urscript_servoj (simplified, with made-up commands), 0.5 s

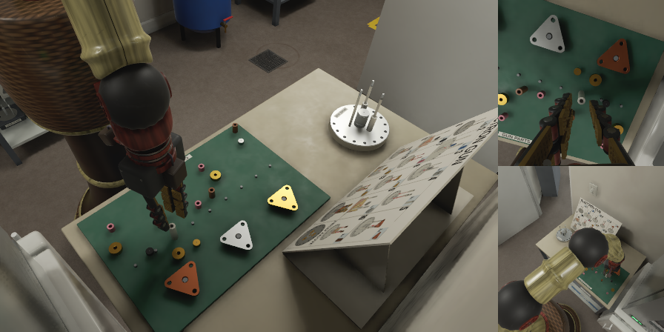R joints 10 29 39 83 0 29 -30, 594 -98 96, -1 0 -100, 34 -94 0, 26. Torso joints 411. Base. Camera 935 -236 666, -45 44 -78, 68 73 2
servoj([0.1742, 0.5147, 0.6812, 1.4465, 0.0038, 0.5000, -0.5295])
rq_move(204)
set_torso([0.411])
set_base([0.000, 0.000, 0.0000])

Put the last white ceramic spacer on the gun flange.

servoj([0.1762, 0.5646, 0.6918, 1.4167, 0.0047, 0.4698, -0.5324])
